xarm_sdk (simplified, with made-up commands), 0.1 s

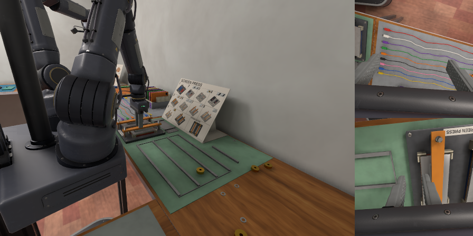R 341 39 87, 0 1 -100, 19 98 1, 26. L 320 482 365, 0 0 -100, 0 100 0, 110. Base. Camera -60 -624 408, 66 66 -35, 72 -69 4
right.set_servo_cartesian([341.5, 39.2, 87.0, 179.7, -0.2, 169.3])
right.set_gripper_position(204)
left.set_servo_cartesian([320.4, 481.9, 364.5, -179.9, -0.1, -180.0])
left.set_gripper_position(850)
base.move(0.0, 0.0, 0.0)

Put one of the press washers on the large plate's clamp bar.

right.set_servo_cartesian([339.2, -20.2, 85.4, 179.8, -0.3, 168.8])
left.set_servo_cartesian([320.6, 481.6, 364.6, -180.0, -0.1, -180.0])
